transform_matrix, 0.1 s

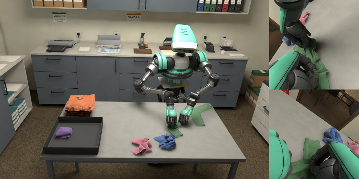R 613 -267 38, 2 9 -100, 98 -22 0, 0, tips 16 48 121, 21 57 126, 4 54 124, -13 51 121, -28 52 109. L 572 -169 15, 0 -1 -100, -55 84 -1, 2, tips 17 -44 120, 21 -60 124, 4 -61 123, -13 -61 122, -28 -63 109. Base. Camera 1927 -932 1012, -87 23 -44, 24 97 3
right matrix: 0.221 0.975 0.021 0.613 0.971 -0.222 0.090 -0.267 0.093 0.001 -0.996 0.038; gripper: 0.000; thumb: 0.016 0.048 0.121; index: 0.021 0.057 0.126; middle: 0.004 0.054 0.124; ring: -0.013 0.051 0.121; little: -0.028 0.052 0.109
left matrix: -0.837 -0.547 -0.001 0.572 -0.547 0.837 -0.010 -0.169 0.006 -0.007 -1.000 0.015; gripper: 0.002; thumb: 0.017 -0.044 0.120; index: 0.021 -0.060 0.124; middle: 0.004 -0.061 0.123; ring: -0.013 -0.061 0.122; little: -0.028 -0.063 0.109
base: 0.000 0.000 0.000

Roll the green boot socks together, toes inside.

right matrix: 0.221 0.975 0.020 0.613 0.971 -0.222 0.090 -0.266 0.093 -0.001 -0.996 0.038; thumb: 0.018 0.068 0.110; index: 0.020 0.041 0.119; middle: 0.004 0.049 0.122
left matrix: -0.837 -0.547 -0.002 0.573 -0.547 0.837 -0.008 -0.171 0.006 -0.005 -1.000 0.014; gripper: 0.000; thumb: 0.018 -0.059 0.114; index: 0.021 -0.048 0.120; middle: 0.004 -0.056 0.122; ring: -0.013 -0.059 0.122; little: -0.027 -0.060 0.109
